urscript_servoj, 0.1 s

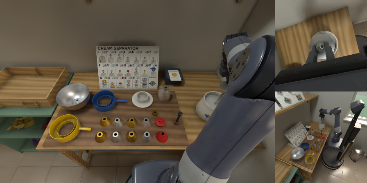R joints 27 24 78 -24 68 -110, 457 -294 253, 0 -42 -91, -100 0 0, 24. Torso joints 436. Base. Head 0 48. Camera 20 153 680, 67 0 -74, 0 -100 0
servoj([0.4687, 0.4243, 1.3567, -0.4140, 1.1908, -1.9187])
rq_move(200)
set_torso([0.436])
set_base([0.000, 0.000, 0.0000])
set_head([0.0031, 0.8366])

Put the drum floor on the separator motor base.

servoj([0.4681, 0.4258, 1.3576, -0.4148, 1.1888, -1.9169])
rq_move(219)
set_head([0.0042, 0.8370])
